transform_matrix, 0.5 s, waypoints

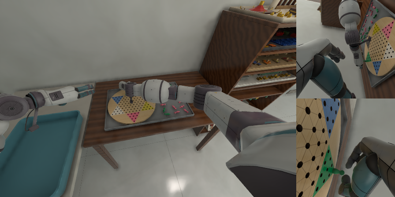R 931 -220 63, 59 -61 -53, 72 70 0, 9, tips 24 37 133, 26 79 135, 9 54 93. L 730 112 266, 72 -24 -66, 12 97 -22, 119, tips 21 14 152, 30 -130 154, 6 -130 154. Base. Camera 188 -35 683, 62 -30 -72, -44 -90 0
right matrix: -0.372 0.715 0.592 0.931 0.379 0.699 -0.606 -0.220 -0.847 -0.001 -0.531 0.063; gripper: 0.009; thumb: 0.024 0.037 0.133; index: 0.026 0.079 0.135; middle: 0.009 0.054 0.093
left matrix: -0.687 0.121 0.716 0.730 -0.075 0.969 -0.236 0.112 -0.722 -0.217 -0.657 0.266; gripper: 0.119; thumb: 0.021 0.014 0.152; index: 0.030 -0.130 0.154; middle: 0.006 -0.130 0.154
base: 0.000 0.000 0.000

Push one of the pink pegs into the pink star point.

right matrix: -0.335 0.826 0.453 0.838 0.819 0.493 -0.294 -0.287 -0.466 0.272 -0.842 0.079; middle: 0.009 0.055 0.093
left matrix: -0.687 0.121 0.716 0.730 -0.076 0.969 -0.236 0.112 -0.722 -0.216 -0.657 0.266; thumb: 0.021 0.013 0.152
